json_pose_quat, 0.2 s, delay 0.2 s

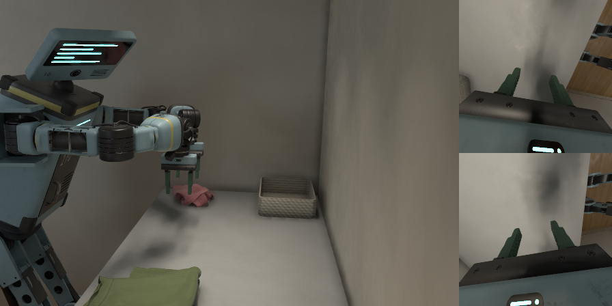R 497 -89 197, 0 1 -100, -100 -1 0, 60. L 495 141 195, 0 -10 -99, -100 1 0, 60. Base. Camera 748 -1855 682, -5 98 -20, 100 5 3
{"right": {"position": [0.497, -0.089, 0.197], "rotation": [0.003, -0.709, 0.705, 0.000], "gripper": 0.060}, "left": {"position": [0.495, 0.141, 0.195], "rotation": [0.036, 0.703, -0.710, 0.036], "gripper": 0.060}, "base": [0.000, 0.000, 0.000]}

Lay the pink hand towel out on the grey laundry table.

{"right": {"position": [0.497, -0.089, 0.196]}, "base": [-0.002, 0.028, 0.001]}
